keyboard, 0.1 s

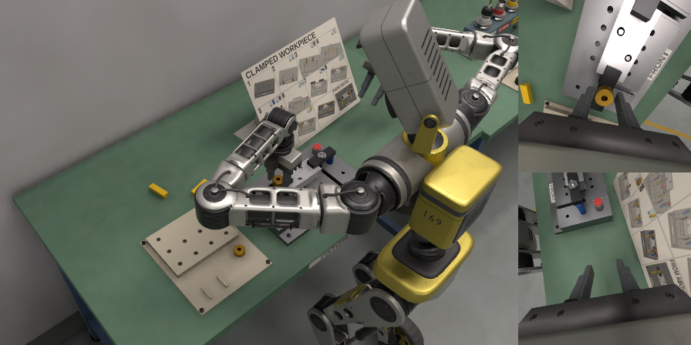R 337 1034 1265, -38 86 -33, -65 0 76, 41. L 58 1074 964, 0 100 0, 78 0 -63, 39. Base. Camera 1185, 0 74 68, 100 -1 0

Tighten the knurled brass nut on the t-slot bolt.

L> q12
